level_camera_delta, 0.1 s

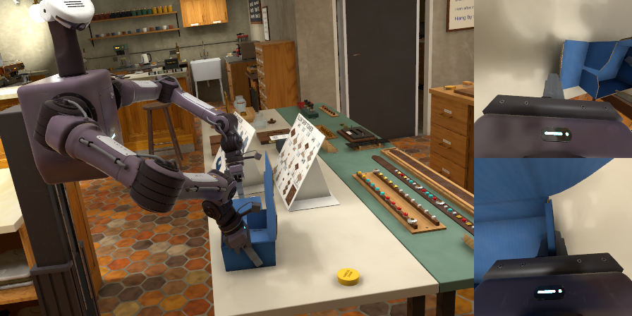R -15 663 1110, 44 90 0, 3 -1 -100, 9. L -52 622 1471, 8 91 -40, 1 -41 -91, 0. Base. Camera 687, -3 30 95, 99 11 0

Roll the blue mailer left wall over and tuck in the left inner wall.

R501504500498501497491 L501511490485501499520 B500500500
